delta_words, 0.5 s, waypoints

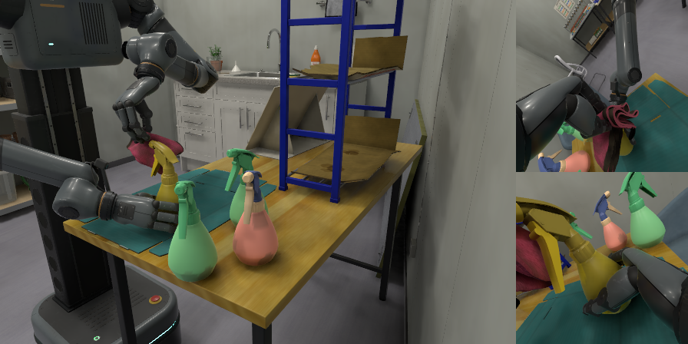R -200 370 789, 66 35 67, 72 -3 -69, 76, tips 23 2 125, 28 92 124, 6 96 124, -17 93 120. L -282 204 823, 14 98 -10, 55 1 84, 7, tips 15 -24 124, 23 -47 124, 6 -48 125, -12 -46 120. Base. Camera 413, 0 34 94, 100 1 0

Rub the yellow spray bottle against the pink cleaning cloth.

R left 1 down 4 tipaway 0 close 15t499534499i499479500m500480498r500494501 L right 28 up 2 near 22 tipaway 0 close 7t504483497i499507497m500504498r500499500 B500500500
